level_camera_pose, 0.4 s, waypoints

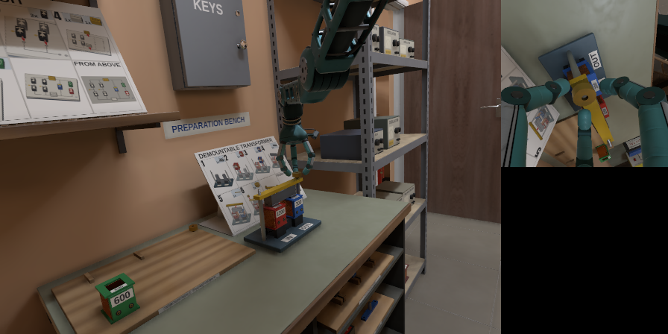R 126 206 879, -2 96 -27, -7 -28 -96, 42, tips 0 -29 153, 25 15 152, -25 14 152. Base. Camera 1203, -2 20 98, 99 11 0
R532551470498596473493472404042t500500500i500500500m500500500 B500500500

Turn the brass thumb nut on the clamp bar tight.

R532552470497596473488472405028t500508500i494496500m506497500
